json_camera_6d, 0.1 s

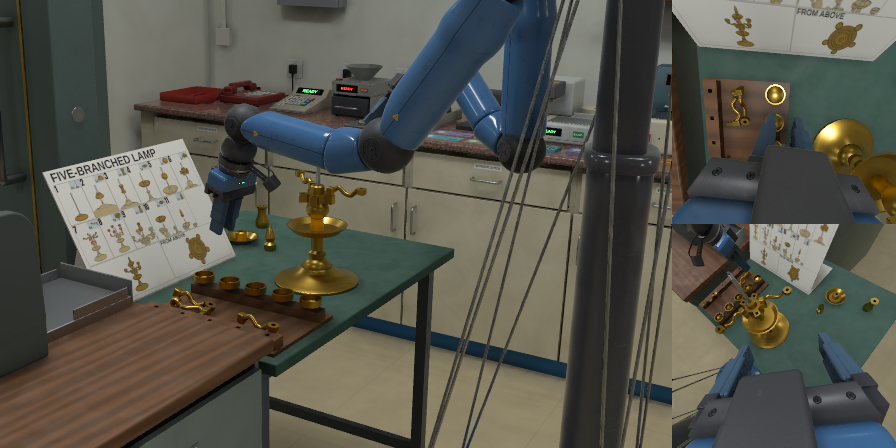R 96 -221 1987, -68 74 -2, -32 -27 91, 94. L -229 2 1800, -24 87 43, 60 -22 77, 24. Base. Camera 673, 2 -96 -28
{"right": {"position": [0.096, -0.221, 1.987], "rotation": [-0.663, -0.619, -0.421, -0.324, -0.271, 0.907], "gripper": 0.094}, "left": {"position": [-0.229, 0.002, 1.800], "rotation": [-0.763, -0.442, 0.471, 0.601, -0.217, 0.770], "gripper": 0.024}, "base": [0.000, 0.000, 0.000]}

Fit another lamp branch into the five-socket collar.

{"right": {"position": [0.096, -0.221, 1.987], "rotation": [-0.663, -0.619, -0.421, -0.323, -0.271, 0.907], "gripper": 0.094}, "left": {"position": [-0.243, 0.036, 1.768], "rotation": [-0.789, -0.490, 0.371, 0.529, -0.235, 0.816], "gripper": 0.024}, "base": [0.000, 0.000, 0.000]}
